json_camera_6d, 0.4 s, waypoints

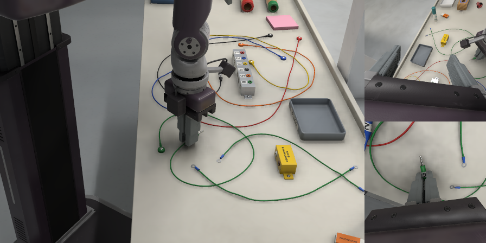R 13 30 1028, -1 80 60, 70 43 -57, 8. L 136 -280 1028, 51 82 -24, -85 52 -3, 94. Camera 1524, 3 -80 -60
{"right": {"position": [0.013, 0.030, 1.028], "rotation": [0.714, -0.414, 0.564, 0.700, 0.435, -0.567], "gripper": 0.008}, "left": {"position": [0.136, -0.280, 1.028], "rotation": [-0.104, -0.219, -0.970, -0.853, 0.521, -0.026], "gripper": 0.094}}

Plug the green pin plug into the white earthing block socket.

{"right": {"position": [0.049, 0.030, 1.004], "rotation": [0.872, -0.286, 0.398, 0.490, 0.526, -0.695], "gripper": 0.000}, "left": {"position": [0.136, -0.280, 1.028], "rotation": [-0.105, -0.219, -0.970, -0.852, 0.522, -0.026], "gripper": 0.094}}
